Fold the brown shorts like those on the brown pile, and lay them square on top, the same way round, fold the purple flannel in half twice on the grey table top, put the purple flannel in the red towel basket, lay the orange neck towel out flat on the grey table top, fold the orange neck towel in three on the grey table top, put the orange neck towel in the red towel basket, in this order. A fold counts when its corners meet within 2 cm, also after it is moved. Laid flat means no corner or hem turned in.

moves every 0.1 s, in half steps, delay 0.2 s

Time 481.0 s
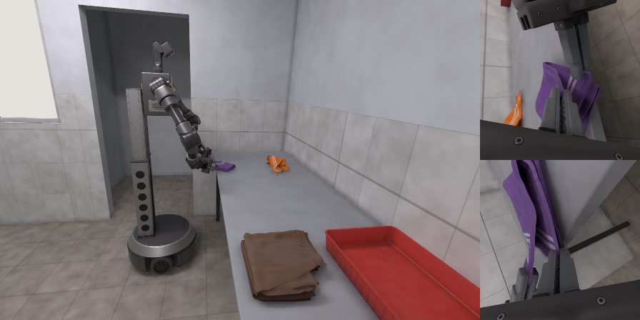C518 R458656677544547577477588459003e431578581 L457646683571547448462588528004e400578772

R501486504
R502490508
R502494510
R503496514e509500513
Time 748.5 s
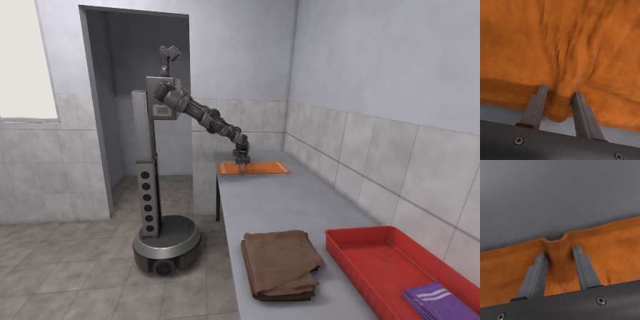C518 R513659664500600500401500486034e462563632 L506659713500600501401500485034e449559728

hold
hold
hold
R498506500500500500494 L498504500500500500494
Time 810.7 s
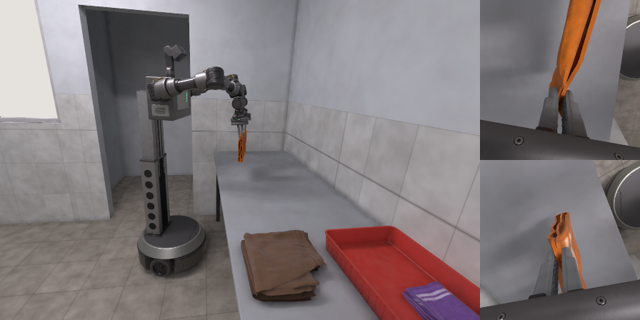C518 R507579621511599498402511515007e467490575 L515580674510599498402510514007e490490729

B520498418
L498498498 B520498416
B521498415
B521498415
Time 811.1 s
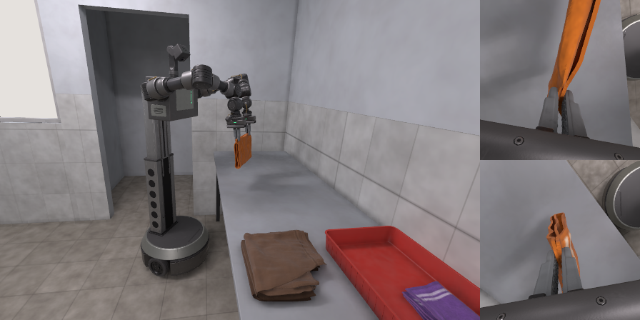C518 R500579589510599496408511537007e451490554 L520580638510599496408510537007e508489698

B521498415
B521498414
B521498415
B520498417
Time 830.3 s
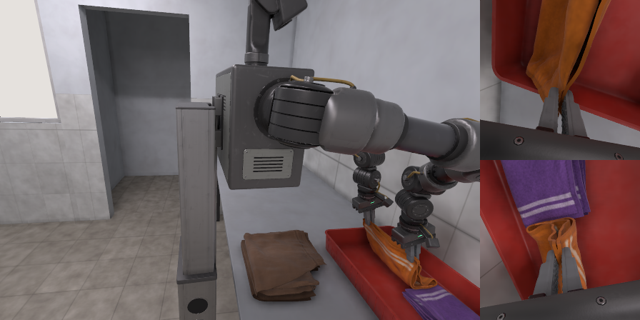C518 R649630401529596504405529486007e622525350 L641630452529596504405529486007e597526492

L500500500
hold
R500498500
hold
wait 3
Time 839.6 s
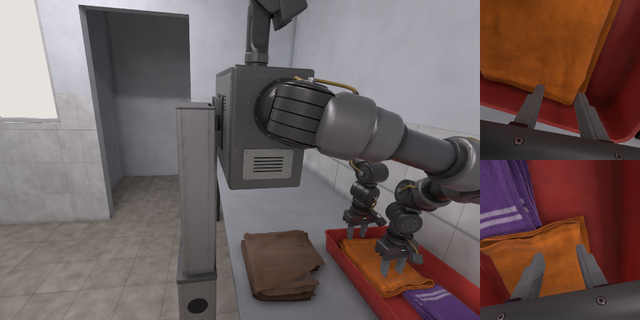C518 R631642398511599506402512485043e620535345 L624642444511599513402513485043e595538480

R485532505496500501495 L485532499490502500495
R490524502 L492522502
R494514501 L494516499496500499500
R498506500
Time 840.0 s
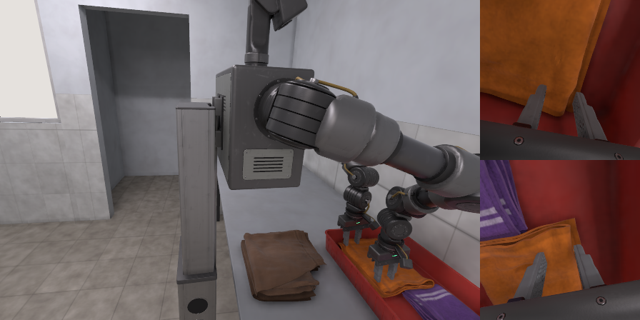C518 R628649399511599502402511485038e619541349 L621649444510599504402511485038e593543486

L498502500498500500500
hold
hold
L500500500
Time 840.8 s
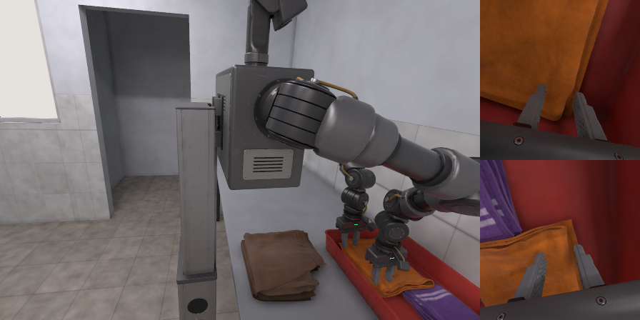C518 R627651399511599502402511486038e618543350 L620651444511599502402511485038e593544487

R500512500 L498512500
R500512500 L498514500
R500512500 L498514500
R502512500 L498514500
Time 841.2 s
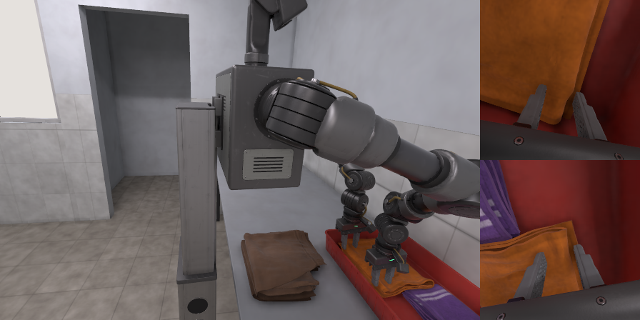C518 R627653399510599502402511486038e618544351 L620653444510599502402511485038e592546486

R500512500 L498512498
R500510500 L500508498
R500506500 L500506500
hold
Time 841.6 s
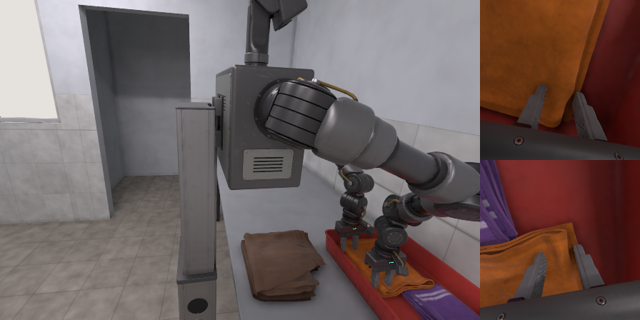C518 R627656399511599502402511486038e617546351 L620656444510599502402511485038e592548486

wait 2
R502502502500500500496 L502500500500500500496
R504502501500500500491 L504500501500500500492
R504500501 L504500501
R504500501500500502490 L504500501500500500497
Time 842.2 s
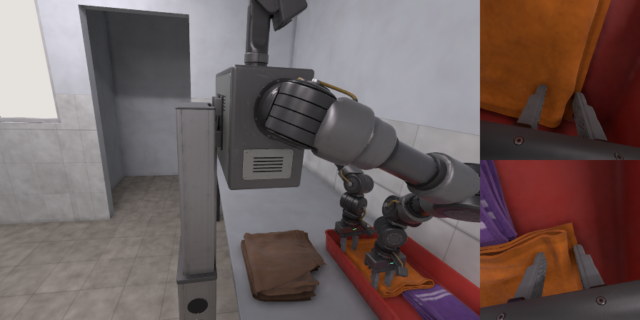C518 R627656399511599502402511486038e617546352 L620656444511599502402511485037e591548485

R504500501 L504500501
R504502501500500500497 L506500501500500500496
R504502501
R506502499500500500497 L506502501500500500496
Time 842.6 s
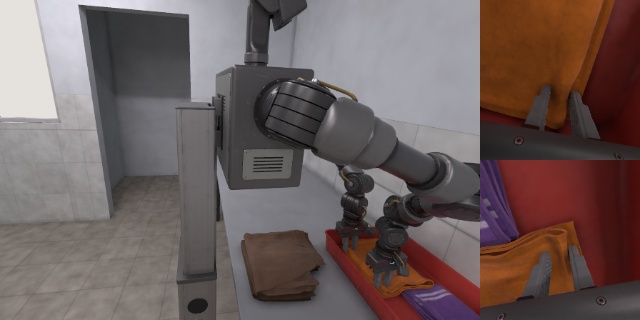C518 R628656399510599502402510486025e617546352 L621656444511599502402511485027e591548485

R506500501
R506500501500500500497 L504502501500500500497
hold
R502502500 L502500500
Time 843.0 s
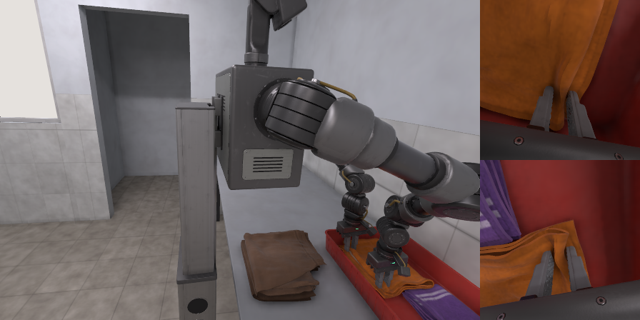C518 R629656399510599502402510486019e617546352 L622656444511599502402511485020e591548485

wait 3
R502502500500500500494 L502502500500500500494
R504502501500500500492 L504502501500500500491
R506502501500500500492 L506502501
R506502501498500500494 L506500501
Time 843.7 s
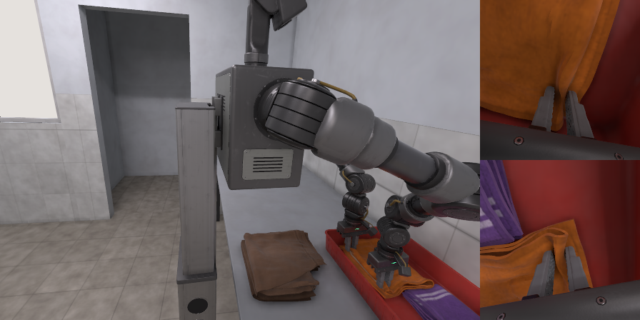C518 R630656399511599502402511486017e617546352 L622656444511599502402511485017e591548484

L504500501500500500497
hold
hold
hold
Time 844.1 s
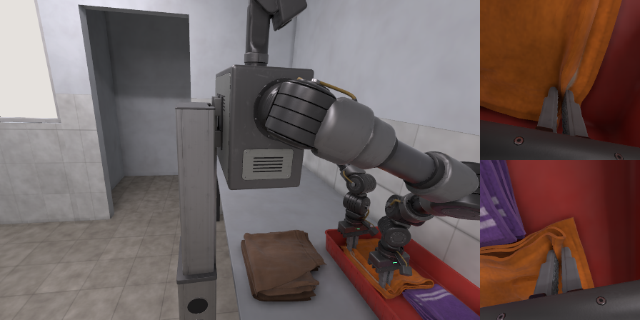C518 R631656400510599501402511486007e617546353 L623656444511599502402511485008e592548484

hold
R500498500502500498500 L500498500
R500494500501500496500 L500496500501500496500
R502490500503500493500 L502490500500500492500
R500486502502500491500e505486495 L500486500500500490500
R500482502502500489500 L500482500502500489500
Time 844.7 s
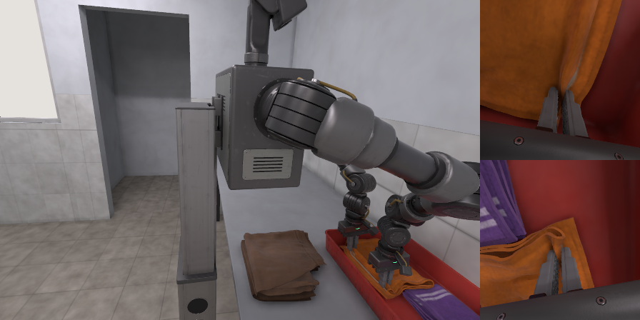C518 R631655399512599502402512486006e617546352 L623655444512599502402512485008e592548484

R498482500502500487500 L500482500502500489500
R500482500502500487508 L500482500502500489500e506484507
R500482500502500487500 L500482500502500487500
R500482500502500489500 L500482498502500487500
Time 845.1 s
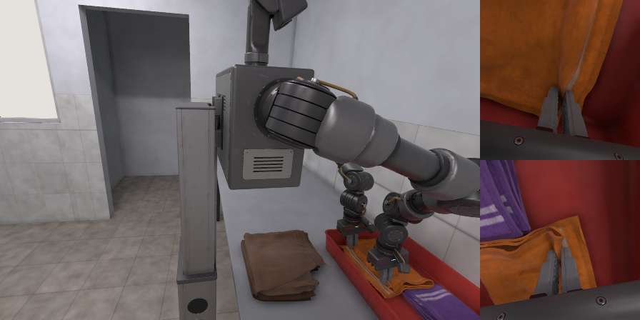C518 R631652400518598503403519486006e618543351 L624652444519598503403519486008e592546487

R500484500502500489500 L500484500502500489500
R500486500500500492500 L500486500500500492500
R500490500501500494500 L500490500501500494500
R500494500499500496500
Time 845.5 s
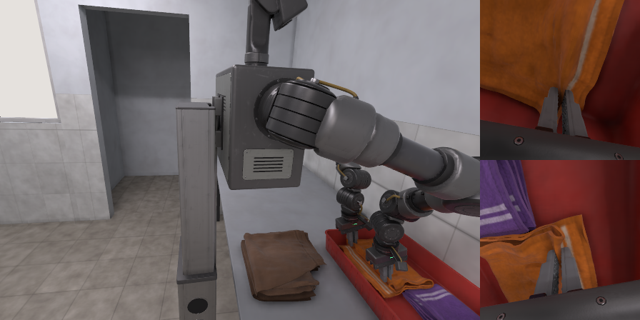C518 R631649400526597504404526486006e618542349 L624649444526596504405526486008e593543489

L500498500
hold
hold
R498498498 L498500500500500498500
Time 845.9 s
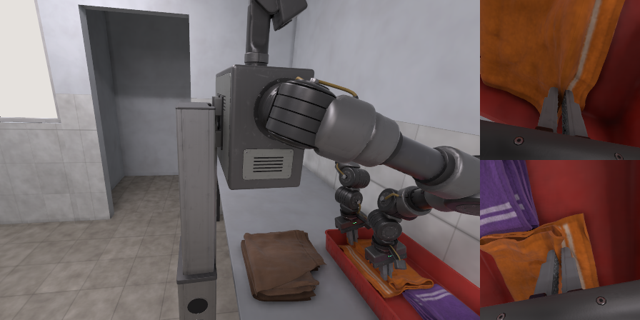C518 R631648400529596504405529486006e618541349 L624648444529596504405529486008e593543489

R496498499502500498500 L496498501501500496500
R493496497501500496500 L492498500501500496500
R491496498501500494500 L489496498501500496500
R489494498 L489496498501500496500
R489494498501500496500 L489496498501500494500
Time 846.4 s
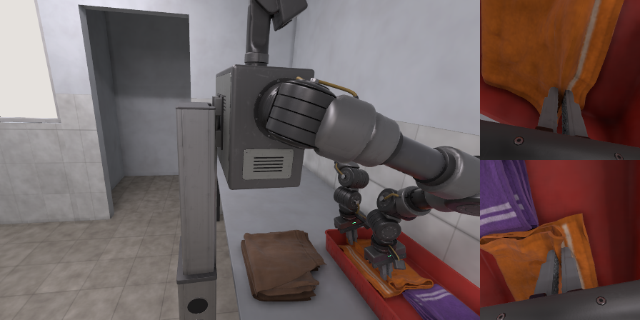C518 R630647400530595505406530486006e618541348 L623648444530595505406531486008e593543489

R491496498501500496500 L492498500
L494498499
R496498499 L496498501
hold
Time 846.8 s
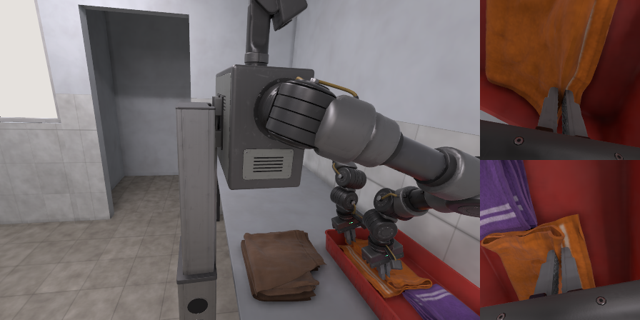C518 R628646399533594505407533487006e618542347 L621647444533594505407534486008e593543490

R500498500
L500500500
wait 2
R500504500 L498504500
R498508498498500502500 L498506500
R498512498499500504500 L498512500501500504500
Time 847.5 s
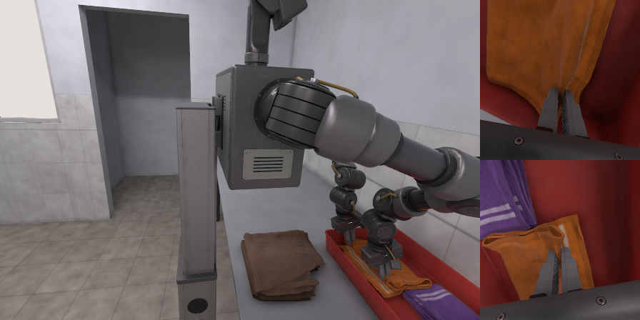C518 R628646399533594505407534487006e618542347 L621647444533594505407534486008e593543490

R498514498499500504500 L498514500499500506500
R498518498499500506500 L498516498499500506500
R497518496499500506500 L498516500499500506500
R497518496499500506500 L498516498499500506500
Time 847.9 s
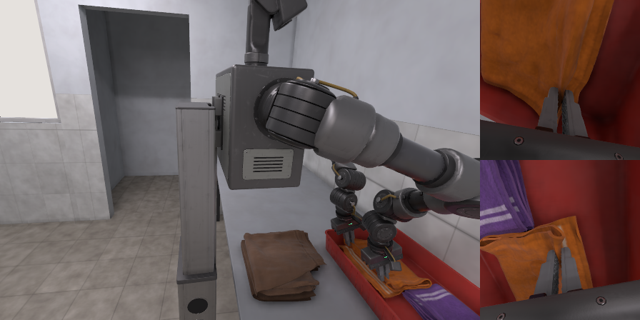C518 R628648399531595505406532486006e618543348 L620649444531595505406532486008e592545489

R497518496499500506500 L498516500499500506500
R500514498 L496512499499500504500
R500510498499500504500 L498510500
hold
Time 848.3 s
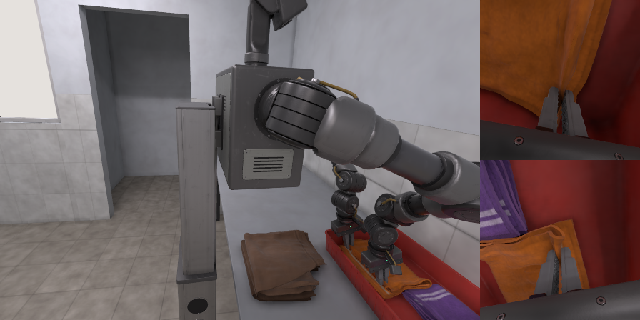C518 R627652398527596504405528486006e617545348 L620652444527596504405528486008e592546489

L498502502500500502500
hold
hold
hold
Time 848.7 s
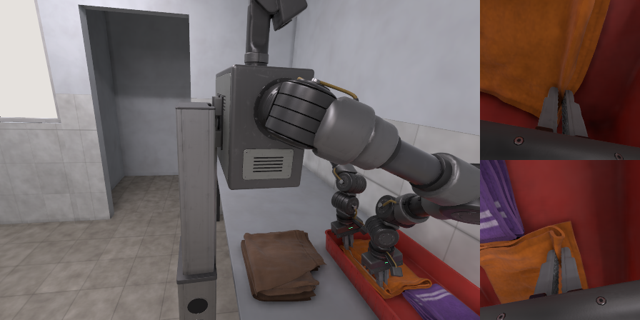C518 R627653398526597504404526486006e617545348 L620653444526596504405526486008e591547488

R500500500500500500510 L500500500500500500509
R500500500500500502523 L500498500500500502521
hold
R498498500498500502517 L500498498498500502513
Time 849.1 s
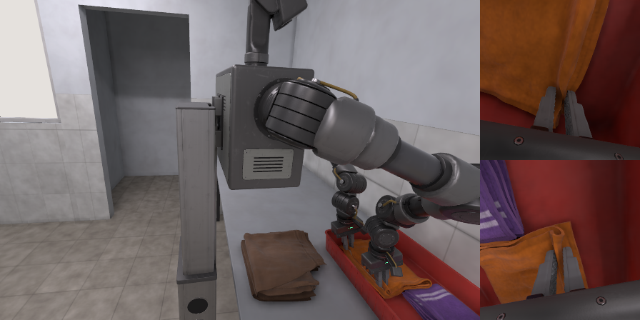C518 R627653398525597504404526486017e617545348 L620653444526597504404526486021e591547488

hold
R498496500500500502512 L500498500498500502512
R500498500500500502500
R500498500500500502512 L500498500500500502513
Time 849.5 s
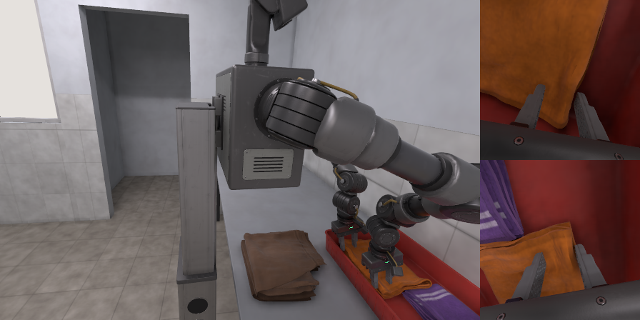C518 R627653398524597503404524486048e617545348 L619653444524597504404524486048e591547489

L500498500
R500498500500500502500 L500498500500500502500
hold
R500498500
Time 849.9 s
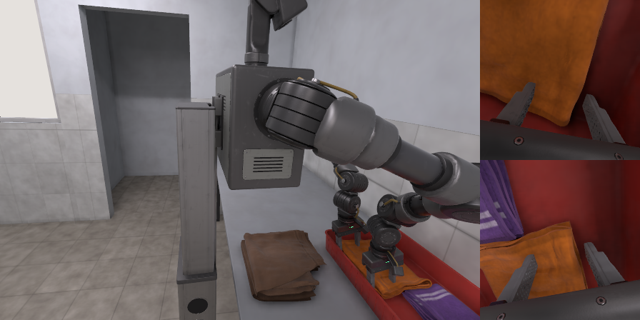C518 R627653398523597504404523486066e617545348 L620653444523597504404523486066e592547489

hold
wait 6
R500496500 L500494500
R500488500e505486505 L500488500e505486497
R502476500 L502476500502500502500
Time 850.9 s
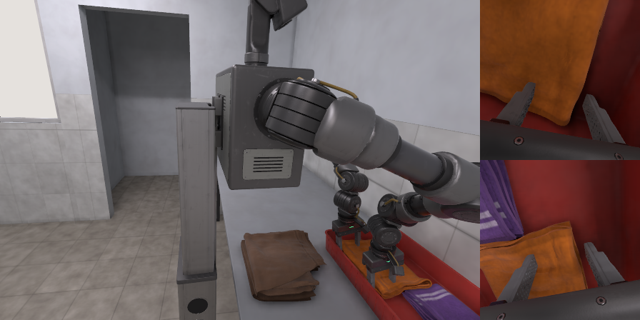C518 R627652398522597504404523486066e617545348 L620653444523597504404523486066e592547488

R502468500 L502466500504500501500
R501460496 L502458500508498500500
R503454493504498499508 L502454500514496499508
R502452491506498499500 L504454497518496498500
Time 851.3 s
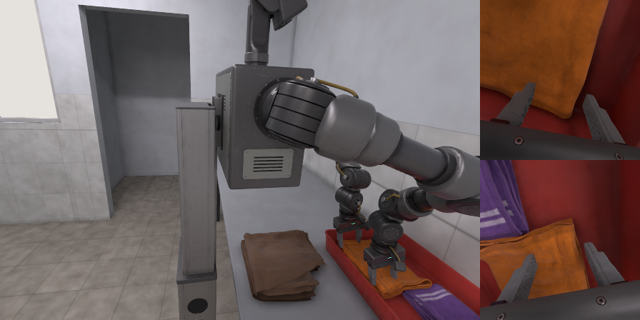C518 R627648398522597504404523486066e618541348 L620648444522597505404523486066e593543488

R504454487508498500514 L504454497520494496513
R503454483508498500500 L504458497520494496500
R504454479510498500505 L504458499520494498505
R505456474510498498500 L504462497522494498500
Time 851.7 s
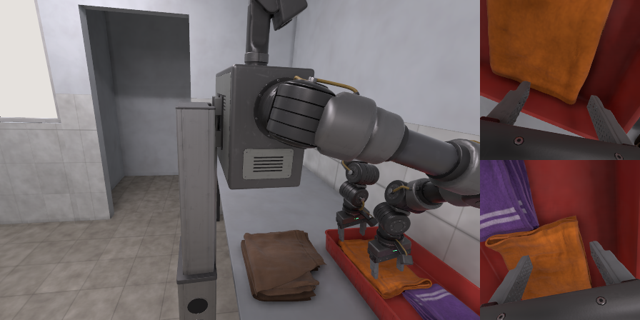C518 R628639396523597508404524486080e620535342 L620639443523596517404526486079e595538482

R505458473508498498500e497466445 L502464498522494498500e503472434
R504460471508498498500e496466450 L501468496520496498500e501468434
R505466473506498501505 L504472497516496499506e501472443
R504476479506498501500 L502480498512496498500
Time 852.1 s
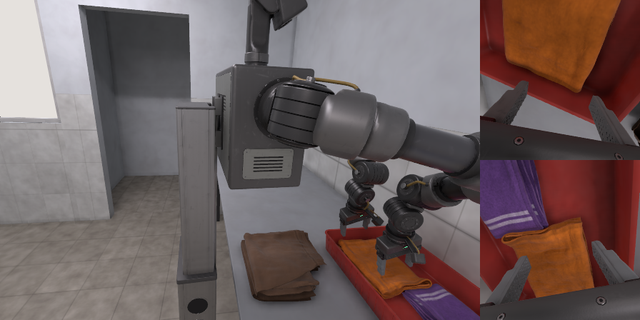C518 R629630391523596514404525486085e620529331 L621632443524592531405529486084e596534471

R502484489 L500488498508498498500
R501494494
hold
R500500500 L500500502
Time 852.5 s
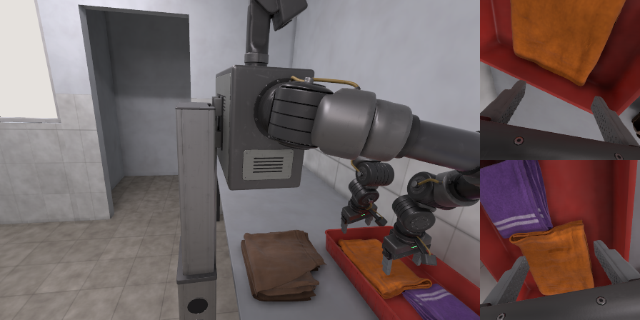C518 R629626387523596518404526486090e618525323 L621628442524589538406531486090e596530463

hold
hold
R496494499 L496494501498500500500
R491488498498500502500 L491486504496500503500e506476509
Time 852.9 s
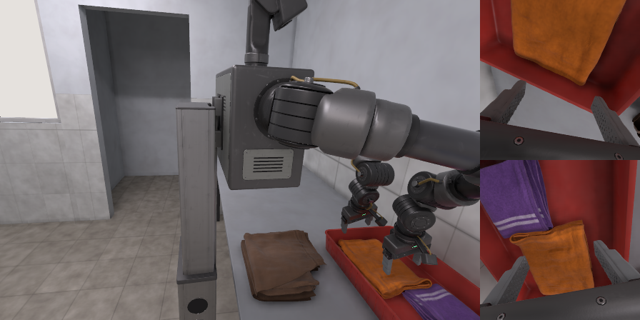C518 R629626387523596518404526486090e618525323 L621628442524589538406531486090e596530462

R485476497496502503500 L482474510493502506500e511458524
R477466497495502505500 L472462514489502506500e514444540
R466456495493502507500 L463454520486502509500e514436558
R460454494492500510500 L457450521484504509500e511432565
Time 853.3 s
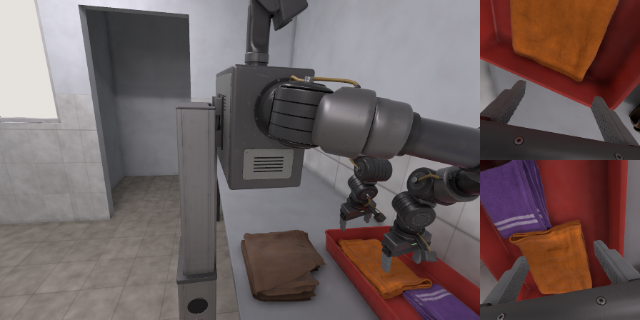C518 R627623387522596516404524486090e619523323 L619625443522591535405529486090e597526464

R458456492492500510500 L452452524482504512500e507440576
R455464491492500510500 L450460524482504512500
R453468491492502510500 L448464525484502513500
R452474493492500510500 L446470527486502513500
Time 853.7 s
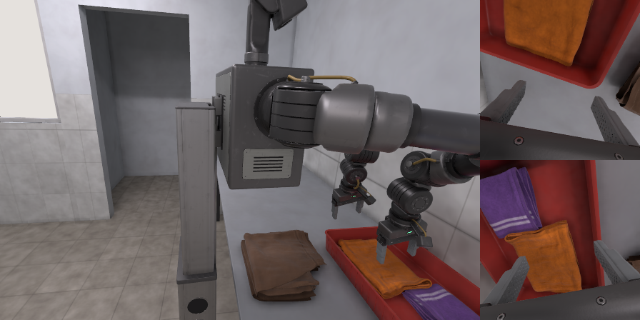C518 R620614385516598511403518485090e620516325 L611616447517595524403521486090e599514476

R448478494492500512500 L444474528486500513500
R446478495495500513500 L442476528486500513500
R442478497495500513500 L439476531488500513500
R442480497494500511500 L437478531488502513500
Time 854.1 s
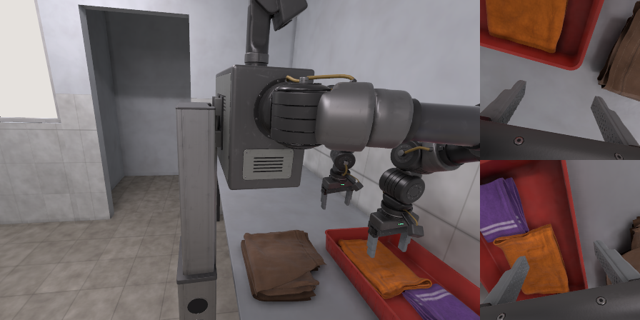C518 R610609384510599507402510485090e621511328 L600610452510598514402512485090e598509491

R440484498492500512500 L435480532488500513500
R438488498492500512500e506486531 L433484532486500513500
R441492500495500513500e504488532 L437490531488500513500
R447494501496500511500e504496528 L444494528490502510500
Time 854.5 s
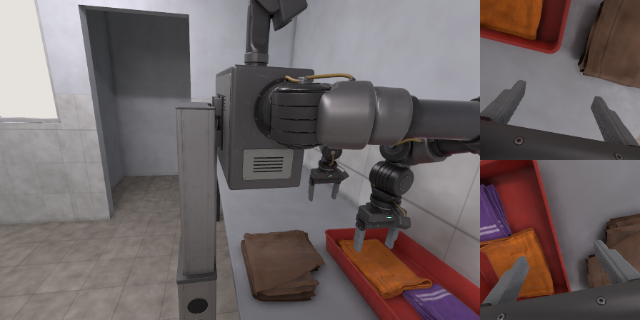C518 R599606383502600502401502485090e622509333 L588606458502600506401503485090e595507504

R461498500 L457500521493500507500
R477494498497500505500 L474494511495500505500
R489500498
hold
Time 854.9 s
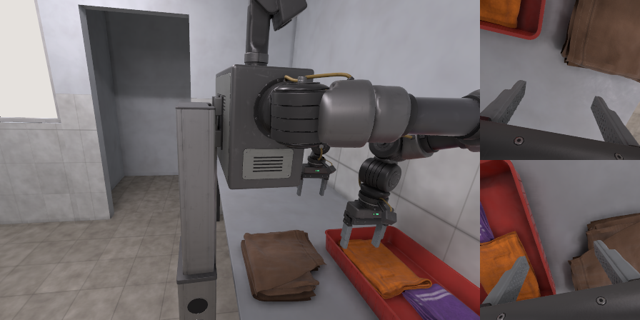C518 R590604383496600500401496485090e623508338 L578604463496600500401496485090e592507515

hold
hold
hold
hold
